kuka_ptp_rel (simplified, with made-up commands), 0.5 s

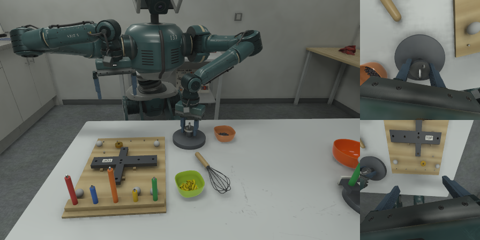R joints 111 60 -91 125 108 -98 66, 351 -224 977, 0 0 -100, 0 -100 0, 110. L joints 100 18 -115 105 -85 66 -141, 397 39 796, -1 0 -100, -70 -72 0, 44. Torso joints 303. Base. Camera 1106 -262 1265, -83 30 -48, 34 94 1

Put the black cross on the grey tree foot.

R: PTP_REL {A1 0.00, A2 -0.07, A3 0.00, A4 -0.15, A5 0.03, A6 -0.04, A7 -0.07}
L: PTP_REL {A1 -0.75, A2 -0.26, A3 -0.47, A4 -0.40, A5 -0.75, A6 -0.50, A7 -0.39}
L: GRIP(63.6)
